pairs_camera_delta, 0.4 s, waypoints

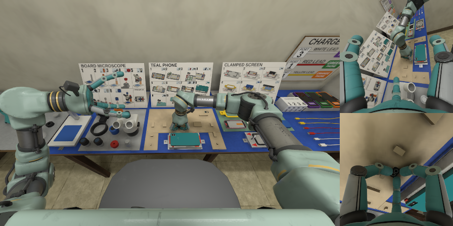R 56 94 715, -1 66 75, 6 75 -66, 17, tips 0 -17 131, 14 9 131, -13 8 131. L -168 -50 400, 90 -10 43, 38 68 -63, 142, tips 0 82 147, 71 -41 147, -71 -41 147. Base. Head 0 49. Camera 600, 0 -66 -75

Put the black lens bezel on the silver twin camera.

R: position x=-9 y=-10 z=-40 rotation rx=+11.4 ry=-5.6 rz=+5.6 grip=-15 thumb thumb_x=+0 thumb_y=+2 thumb_z=-1 index index_x=-2 index_y=-2 index_z=-1 middle middle_x=+2 middle_y=-2 middle_z=-1 | L: position x=+0 y=+0 z=+0 rotation rx=+0.1 ry=+0.0 rz=+0.0 | base forward=+0 left=+0 turn_left=+0.0 | head pan=-0.1 tilt=-0.1
